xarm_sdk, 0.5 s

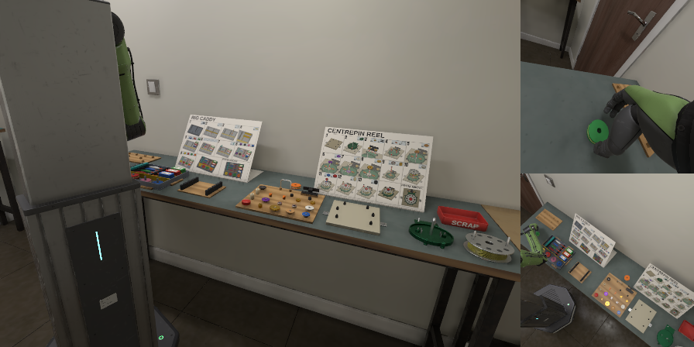R 537 -297 43, 0 0 -100, 93 -37 0, 58, tips 15 10 124, 24 84 125, 6 83 125, -10 40 66. Base. Camera -925 184 455, 64 -70 -32, -73 -68 3
arm.set_servo_cartesian([537.4, -296.6, 42.9, -179.7, -0.1, 68.1])
arm.set_gripper_position(517)
arm.move_thumb(15.1, 10.2, 124.4)
arm.move_index(23.9, 83.8, 125.1)
arm.move_middle(6.4, 83.3, 125.4)
arm.move_ring(-10.1, 40.0, 66.1)
base.move(0.0, 0.0, 0.0)

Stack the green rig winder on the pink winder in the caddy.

arm.set_servo_cartesian([536.9, -296.5, 15.8, -179.7, -0.1, 69.1])
arm.set_gripper_position(520)
arm.move_thumb(15.2, 9.8, 124.4)
arm.move_index(23.9, 84.0, 125.1)
arm.move_middle(6.3, 83.5, 125.5)
arm.move_ring(-10.1, 40.0, 65.6)
base.move(-0.1, 0.0, 0.0)
